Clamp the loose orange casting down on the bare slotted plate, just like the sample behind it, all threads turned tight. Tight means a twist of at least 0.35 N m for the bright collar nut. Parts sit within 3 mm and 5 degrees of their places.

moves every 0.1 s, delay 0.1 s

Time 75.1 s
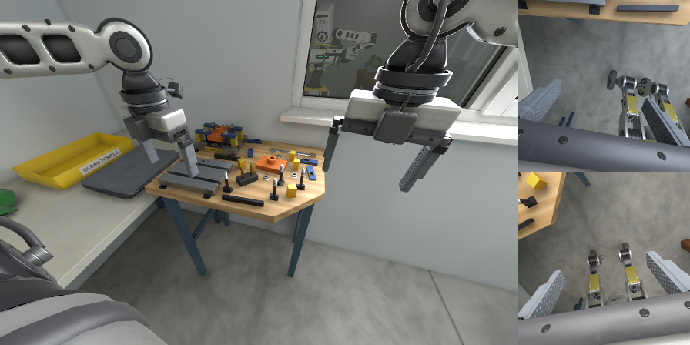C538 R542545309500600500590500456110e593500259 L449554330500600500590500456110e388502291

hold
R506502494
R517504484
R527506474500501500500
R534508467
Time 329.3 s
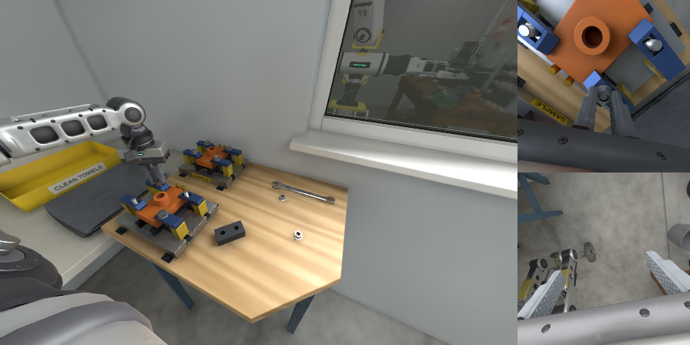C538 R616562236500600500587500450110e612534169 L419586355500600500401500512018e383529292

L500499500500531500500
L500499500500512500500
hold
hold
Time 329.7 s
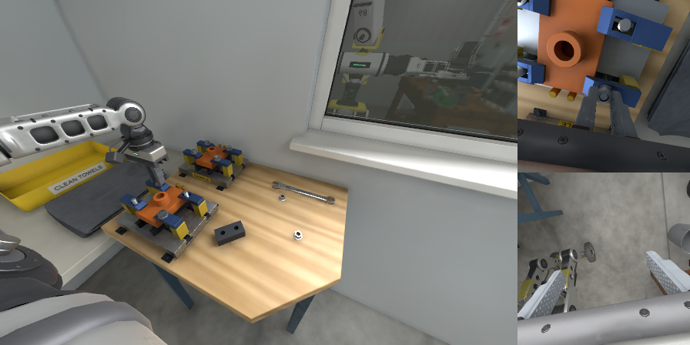C538 R616562236500600500587500450110e612534169 L419586355500600500408500539018e383529292

L500499500500493500516
L500499500500484500500
L500500500500468500500
L500501499500453500500
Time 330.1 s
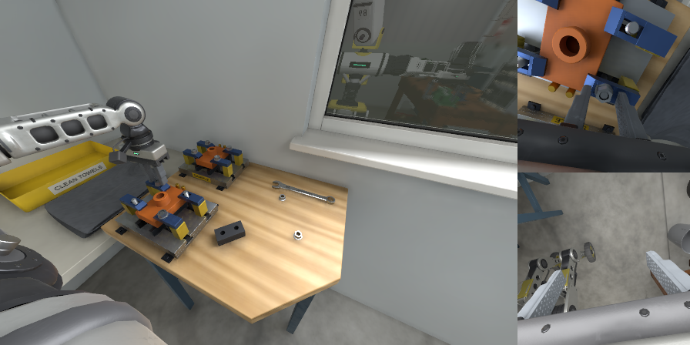C538 R616562236500600500587500450110e612534169 L419586355500600500401500515034e383529292

L500501499500445500500
L500500500500444500500
L500500500500444500500
L500500500500444500500
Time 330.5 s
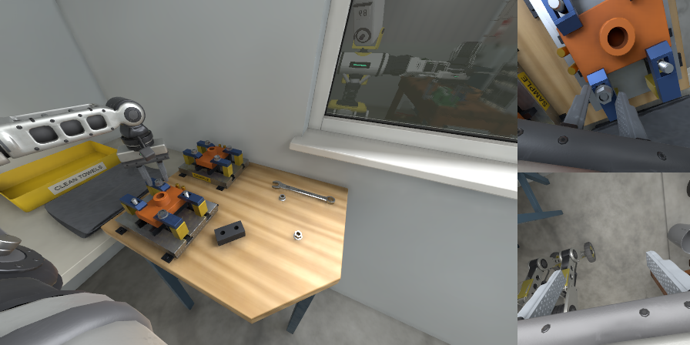C538 R616562236500600500587500450110e612534169 L419586355500600500422500438034e383528292

L500500500500444500500
L500500500500444500500
L500500500500444500500
L500500500500444500500
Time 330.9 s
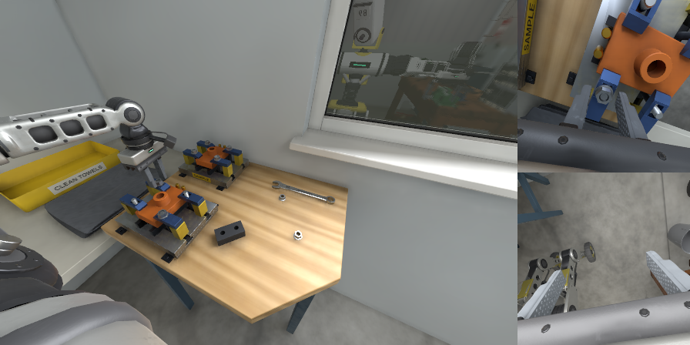C538 R616562236500600500586500450110e612534169 L419586355500600500494500400034e383528292

L500500500500444500500
L500500500500444500500
L500500500500444500500
L500500500500444500500
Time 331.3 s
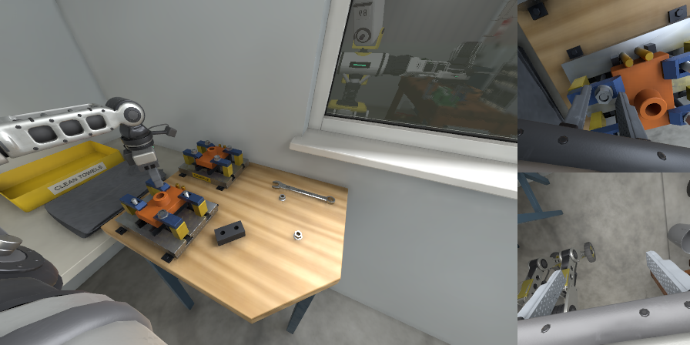C538 R616562236500600500586500450110e612534169 L419586355500600500570500428034e383528292

L500500500500444500500
L500500500500444500500
L500500500500444500500
L500500500500444500500
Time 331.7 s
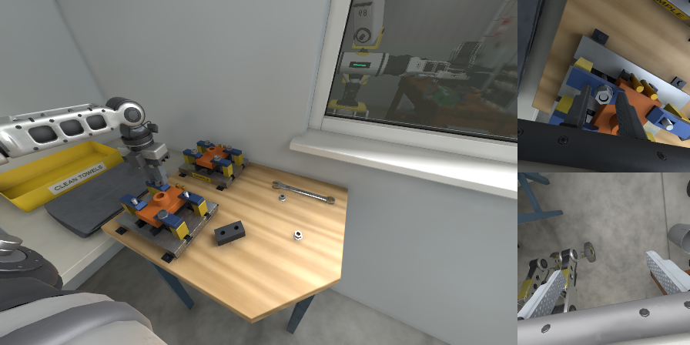C538 R616562236500600500587500450110e612534169 L419586355500600500600500503034e383528292

L500500500500444500500
L500500500500444500500
L500500500500444500500
L500500500500444500500
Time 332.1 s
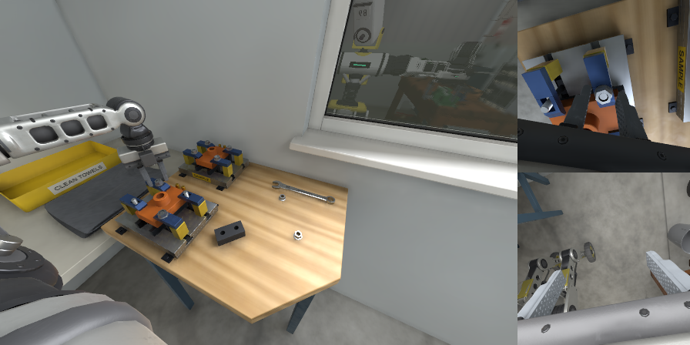C538 R616562236500600500587500450110e612534169 L419586355500600500565500576034e383528292

L500500500500444500500
L500500500500447500500
L500500500501462500500
L500500500501479500466
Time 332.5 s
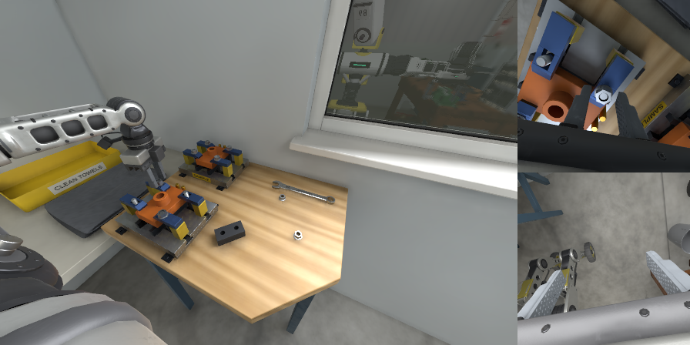C538 R616562236500600500587500450110e612534169 L419586355500600500498500600034e383528292

L500500500500490500500
L500501500500499500500
L500501500500520500500
L500501500500542500500
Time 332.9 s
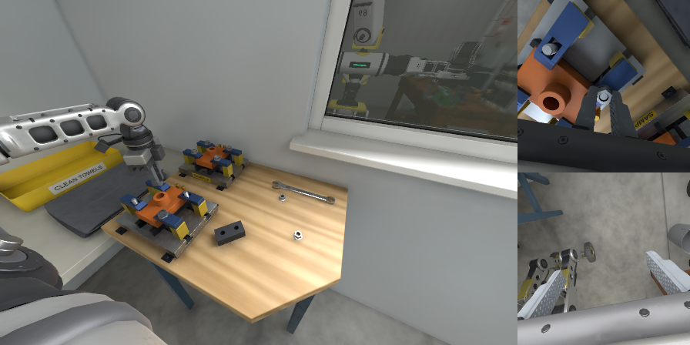C538 R616562236500600500587500450110e612534169 L419586355500600500501500600018e383528292

L500501500499553500500
L500501500499555500500
L500501500500555500500
L500501499500555500500
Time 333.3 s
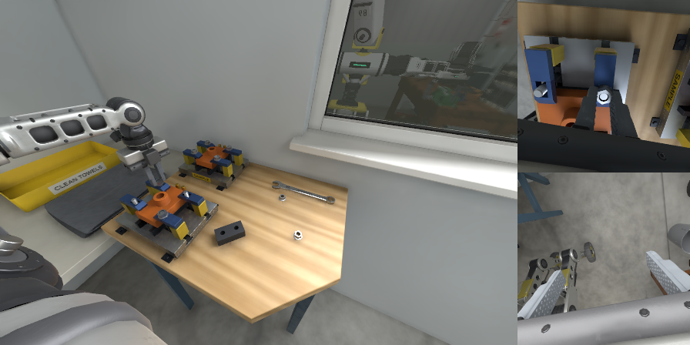C538 R616562236500600500587500450110e612534169 L419586355500600500572500569018e383528292

L500501499500555500500
L500500500499555500500
L500500500499555500500
L500500500500555500500
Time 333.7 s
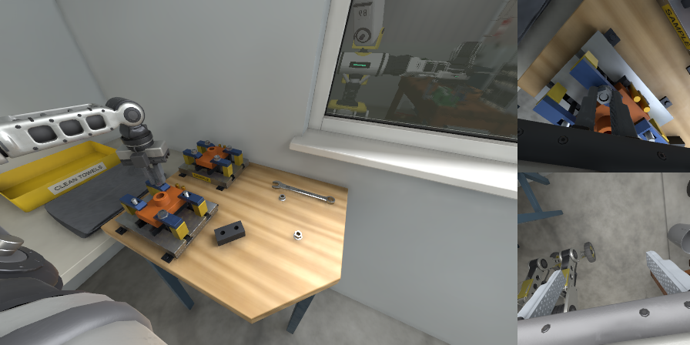C538 R616562236500600500587500450110e612534169 L419586355500600500600500494018e383528292

L500500500500555500500
L500500500500555500500
L500500500500555500500
L500500500500555500500
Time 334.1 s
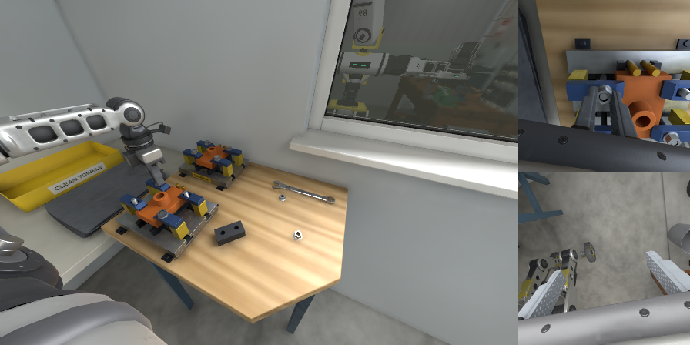C538 R616562236500600500586500450110e612534169 L419586355500600500564500423018e383528292

L500500500500555500500
L500500500500555500500
L500500500500555500500
L500500500500555500500
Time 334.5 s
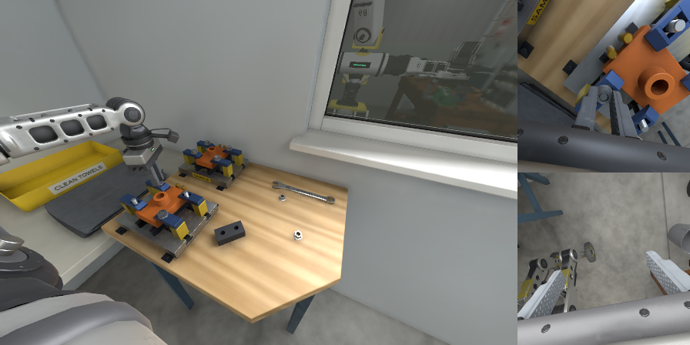C538 R616562236500600500587500450110e612534169 L419586355500600500488500401018e383528292

L500500500500555500500
L500500500500555500500
L500500500500555500500
L500500500500552500500
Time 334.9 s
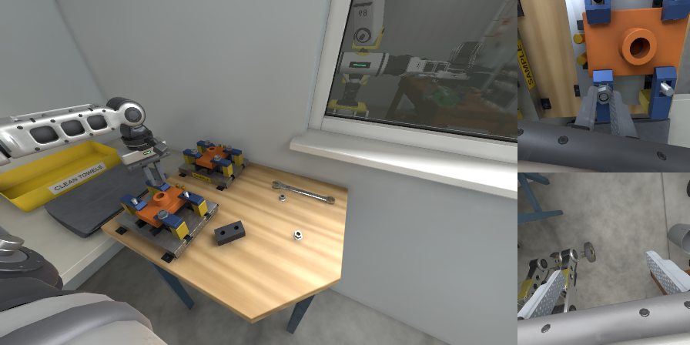C538 R616562236500600500587500450110e612534169 L419586355500600500420500440018e383528292

L500500500500534500500
hold
hold
hold
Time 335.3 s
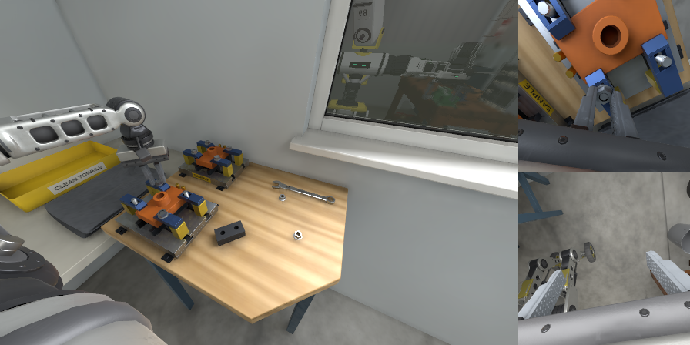C538 R616562236500600500587500450110e612534169 L419586355500600500406500465019e383528292

hold
hold
L500501500500502500500
hold
hold
L500501500500502500512
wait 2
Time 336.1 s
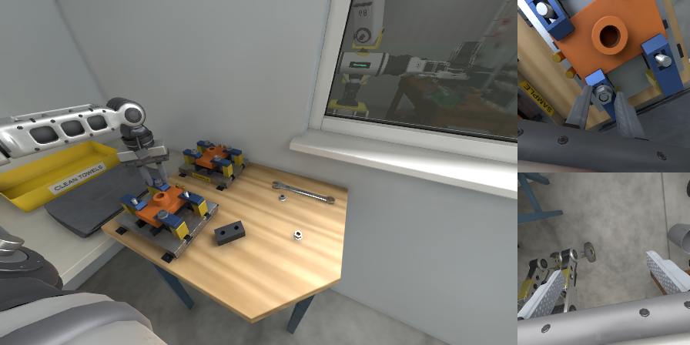C538 R616562236500600500587500450110e612534169 L419587355500600500406500466031e383528292

hold
hold
hold
L505487500500498500500
L513476501500495500500
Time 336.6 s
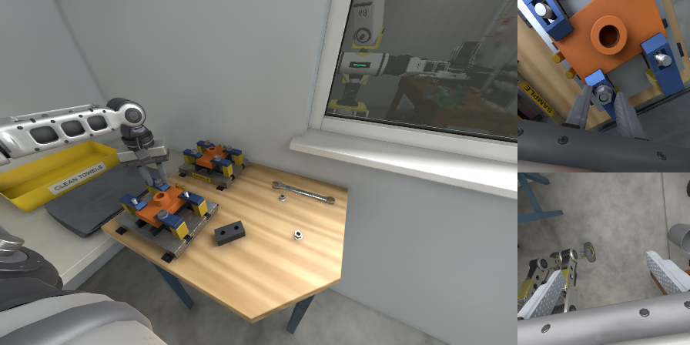C538 R616562236500600500587500450110e612534169 L419585355500600500406500465031e383529292

L529481502500491500500
L544492502500486500504e522543527
L552503503500483500500e527537529
L554510503500483500500e529523529
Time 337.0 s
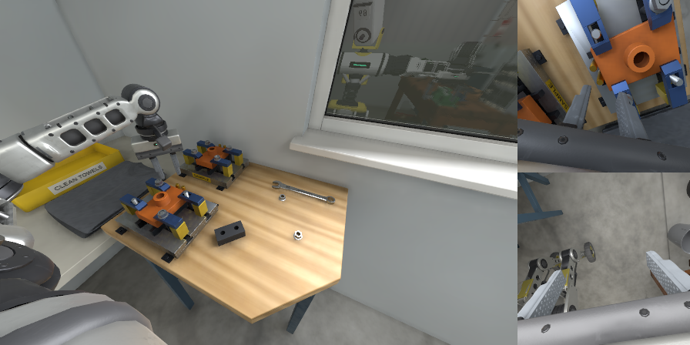C538 R616562236500600500587500450110e612534169 L436580355500600500414500448035e391544302

L553514502500483500500e529517526
L553514503500483500500e530513525
L553514503500483499500e532510524
L552514503500482499500e534510522
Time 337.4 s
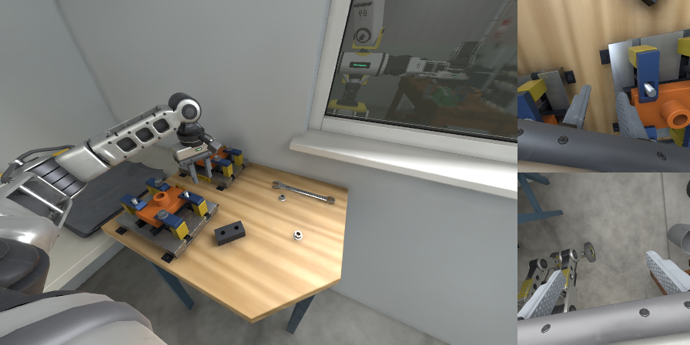C538 R616562236500600500587500450110e612534169 L459586357500600500430500429035e405550313

L552514502500482500500e536508521
L552515502500483500500e538506520
L553514503501483500500e541508517
L553514503501483500500e545510514
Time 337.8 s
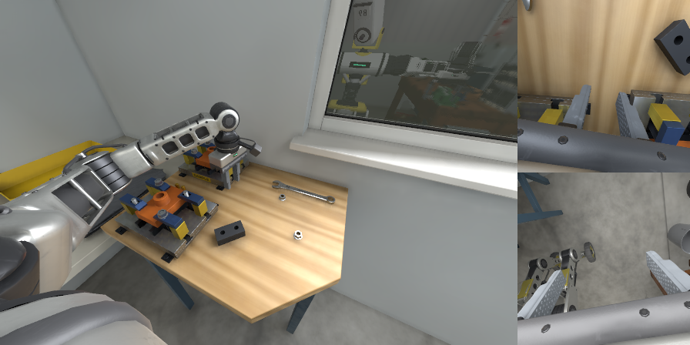C538 R616562236500600500587500450110e612534169 L482592358499600500451500413035e421553322

L553514503500483499500
L552514503500483499500
L552514502500483500500
L551514502501483500500
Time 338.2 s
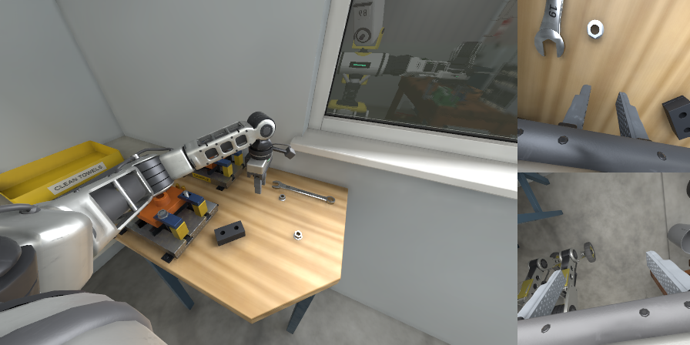C538 R616562236500600500587500450110e612534169 L505598359500600499475499403035e442557325

L543512502501486500500
L532509502500490499500
L517504501500494499500
hold
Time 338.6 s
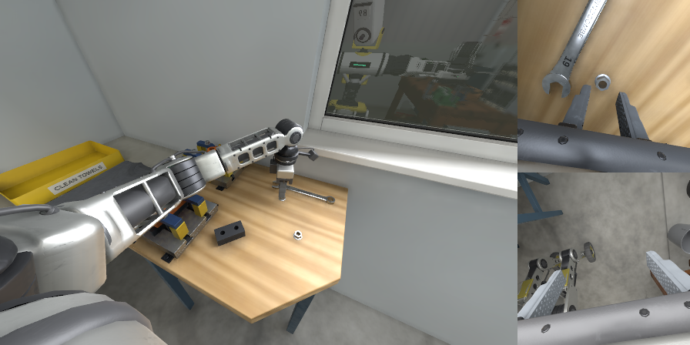C538 R616562236500600500587500450110e612534169 L519602359500600499491499400035e456558325

hold
hold
L500509501
L500517501
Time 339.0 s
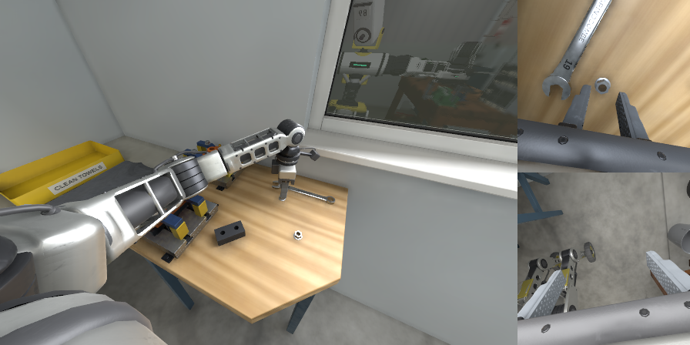C538 R616562236500600500587500450110e612534169 L519603359500600500491500400035e456558325

L499519500
L500515500
L500509500
hold
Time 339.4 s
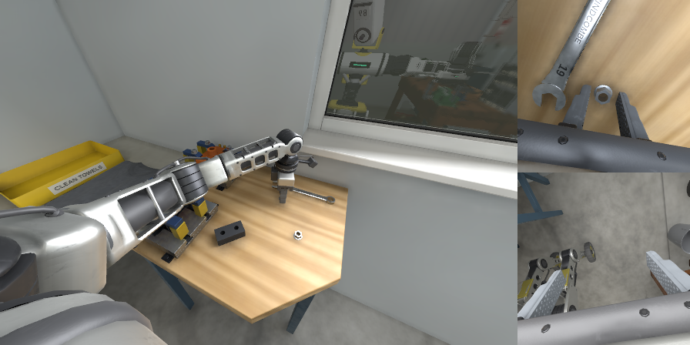C538 R616562236500600500586500450110e612534169 L519610359500600500491500400035e456561324

hold
L500499500500500500465
hold
hold
hold
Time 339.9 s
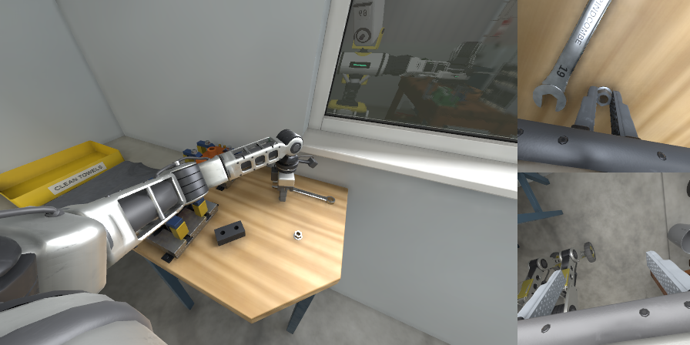C538 R616562236500600500587500450110e612534169 L519609360500600500491500400018e456561324

hold
hold
L489489498500496500500
L477478495500491500500
L464473492500486500500
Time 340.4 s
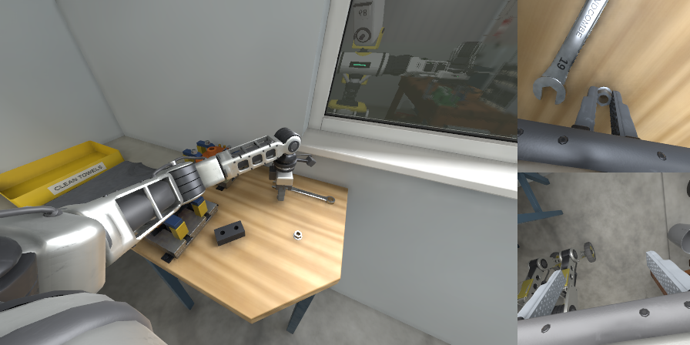C538 R616562236500600500587500450110e612534169 L514605359500600500497500400018e451560324

L455473490500483500500e454491502
L451475489500481500500e448485500
L450476489499480500500e448481497
L449478488499480501500e450481493
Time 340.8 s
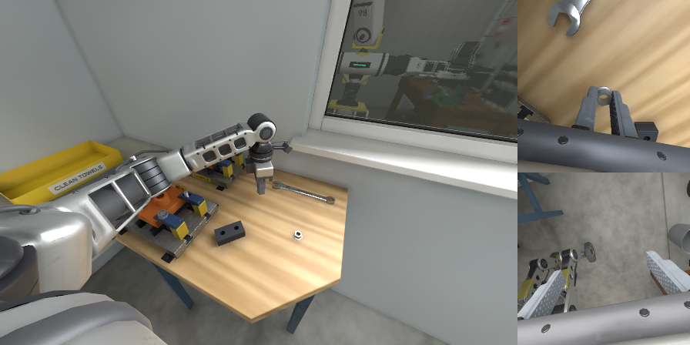C538 R616562236500600500587500450110e612534169 L494594354501600501524501403018e430555324

L449479488499481501500e450478489
L450480489499481500500e452478485
L450481489499480500500
L450483489499480500500
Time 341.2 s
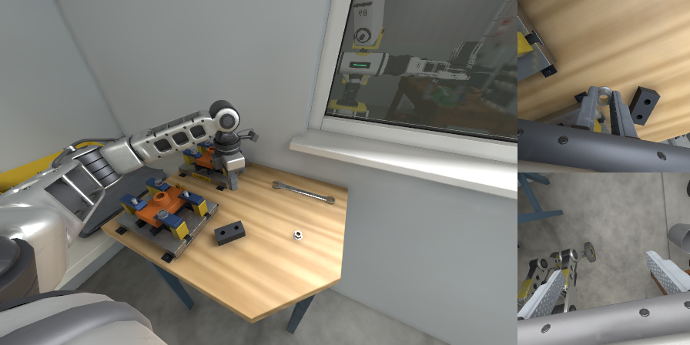C538 R616562236500600500586500450110e612534169 L472585349500600501551501414018e409546318

L450484489499480500500
L449485489500480500500
L451487489500481500500
L460493491500485500500
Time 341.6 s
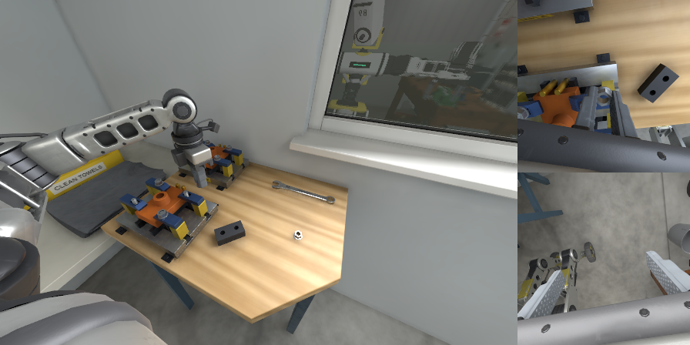C538 R616562236500600500587500450110e612534169 L450579345500600501574500433018e392538304

L470500493499485500500
L484502497499472500500
L494501499500456500500
L500500500500448501500
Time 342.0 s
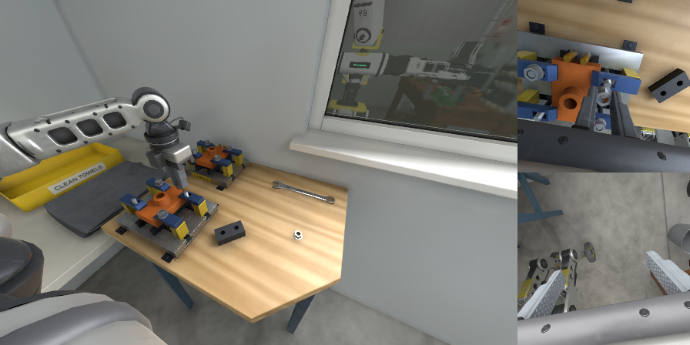C538 R616562236500600500586500450110e612534169 L442579343500600500595500469018e386533298

L501500500500447500500
L500500500500447500500
L499500500500447500500
L500500500500447500500
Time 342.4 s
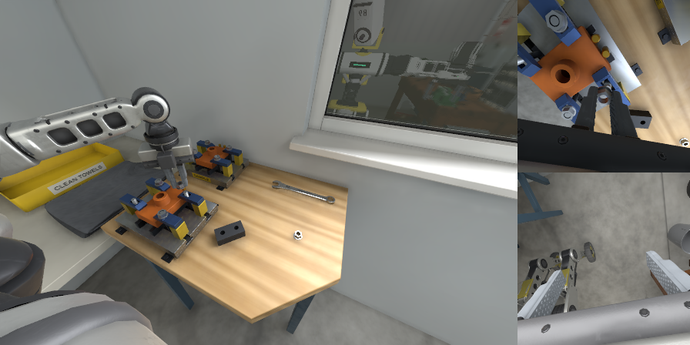C538 R616562236500600500587500450110e612534169 L442579343500600500589500546018e386534298

L501500501500447500500
L501500500500446500500
L500500500500446500500
L499500500500447500500
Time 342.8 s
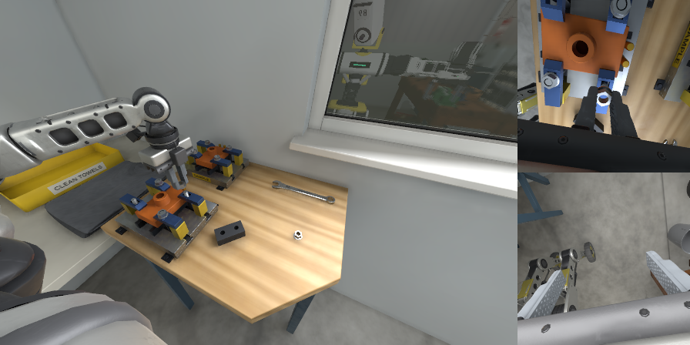C538 R616562236500600500587500450110e612534169 L442579343500600500529500596018e387534298

L499500500500450500500
L500500500500468500500
hold
hold
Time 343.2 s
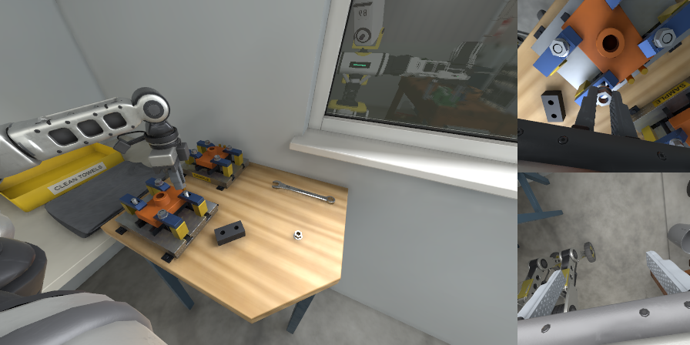C538 R616562236500600500587500450110e612534169 L442579343500600500482500598018e386534298

hold
L503504500500500500500
L505509500
L503512500
L501512500
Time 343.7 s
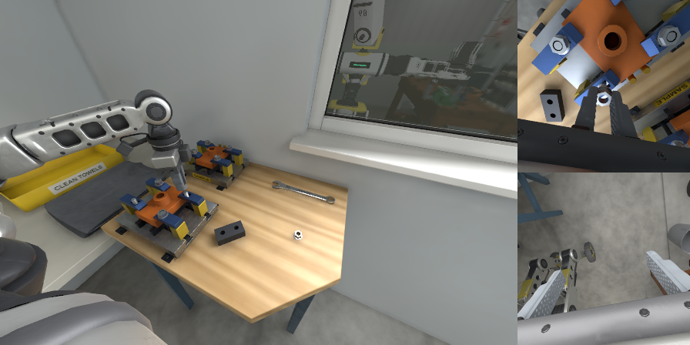C538 R616562236500600500587500450110e612534169 L443581343500600500482500598018e387535299

L500509500
L500506500
hold
L500501500
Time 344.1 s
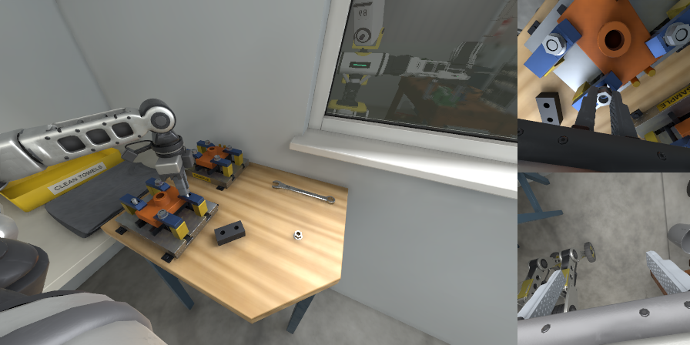C538 R616562236500600500587500450110e612534169 L443585343500600500482500598018e387535298

hold
hold
L501501500501508500500
L501501500501518500500
L501501500500533500500
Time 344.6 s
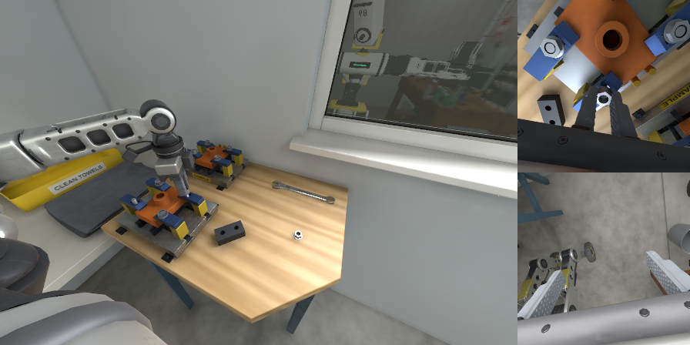C538 R616562236500600500587500450110e612534169 L444585343500600500494500600018e387535299

L501501500500546500500
L501501500500552500500e500497501
L501501500500554499500
L501501500500554499500
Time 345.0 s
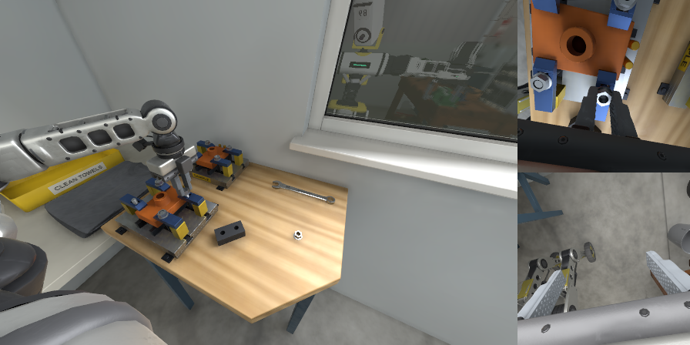C538 R616562236500600500586500450110e612534169 L444585343500600500562500578018e387535299

L500501500500553500500
L500501500500553500500
L500501500500553500500
L500501500500553500500
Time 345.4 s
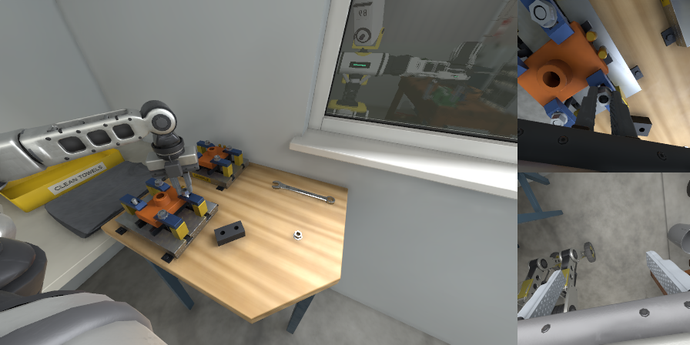C538 R616562236500600500587500450110e612534169 L444585343500600500599500511018e387535299

L500501500500553500500
L500501500499553500500
L500500500499553500500
L499500500500554500500
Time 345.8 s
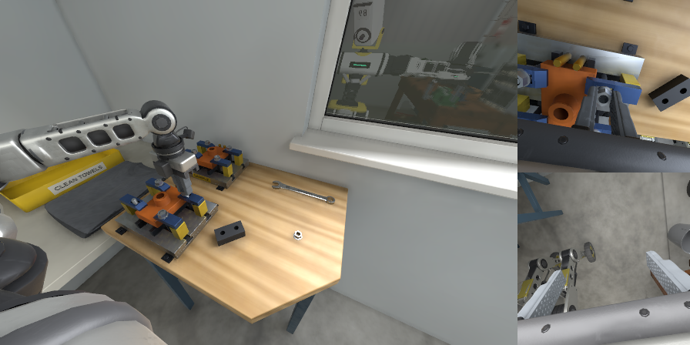C538 R616562236500600500586500450110e612534169 L444585343500600500578500438018e387535299

L499500499500554500500
L499500499500553501500
L500500500500553501500
L500500500500553501500
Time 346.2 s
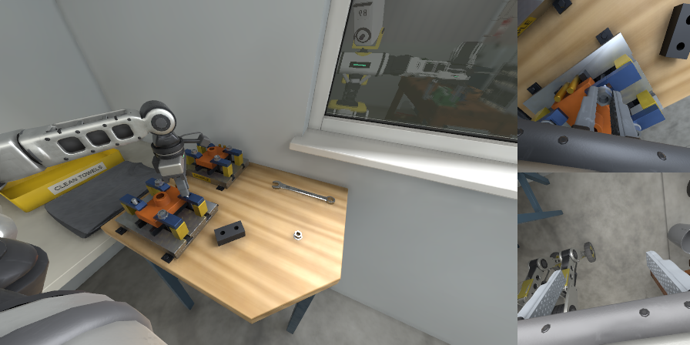C538 R616562236500600500586500450110e612534169 L444585343500600500510500401018e387535298

L500500500500553500500
L500500500500553500500
L500500500500553500500
L500500500500553501500
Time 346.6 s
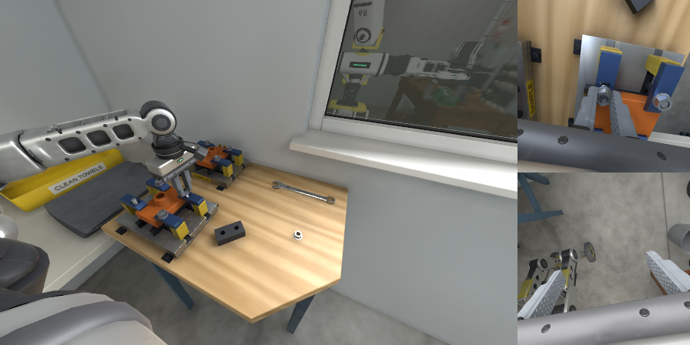C538 R616562236500600500587500450110e612534169 L444585343500600500437500423018e387535299

L500500500500553500500
L500500500500553500500
L500500501500553500500
L500500501500553500500e499496501
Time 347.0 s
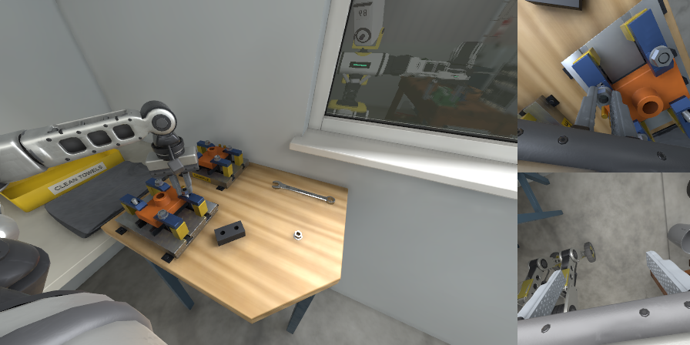C538 R616562236500600500587500450110e612534169 L444585343500600500400500490018e387536299

L500500501501553500500
L500500500501554500500
L500500500500550500500
L501500501500531499500
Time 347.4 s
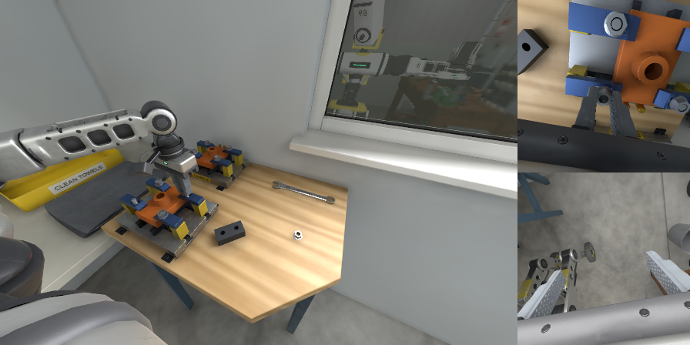C538 R616562236500600500586500450110e612534169 L444585343499600500422500563018e387534299

L501500501500511499500
hold
L500500500501500500500
hold
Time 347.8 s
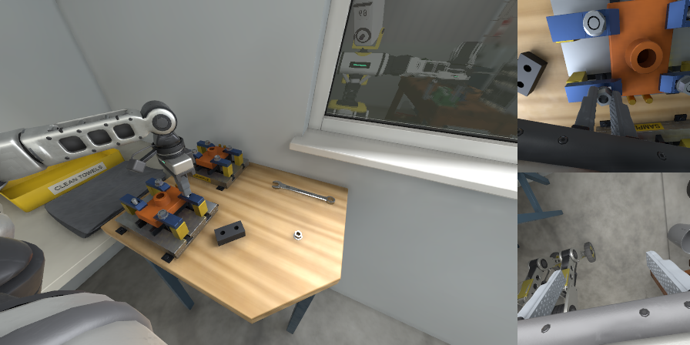C538 R616562236500600500587500450110e612534169 L444585343500600500429500570018e387534299

hold
L500500501500494500516
L500499501500484500500
L500500500500468500500
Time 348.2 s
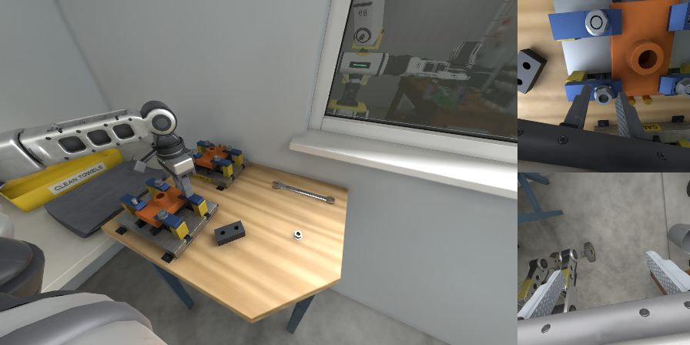C538 R616562236500600500587500450110e612534169 L444585343500600500421500562034e387535299

L500500500500453500500
L500500500500446500500
L500500500500444500500
L500500499500444500500
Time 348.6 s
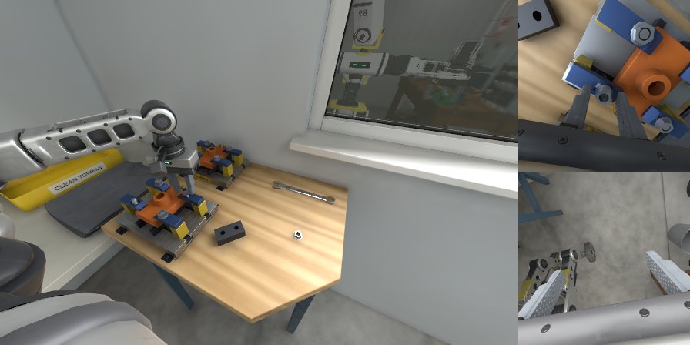C538 R616562236500600500587500450110e612534169 L444585343500600500400500492034e387535299

L500500500500444500500
L500500500500444500500
L500500500500444500500
L500500500500444500500
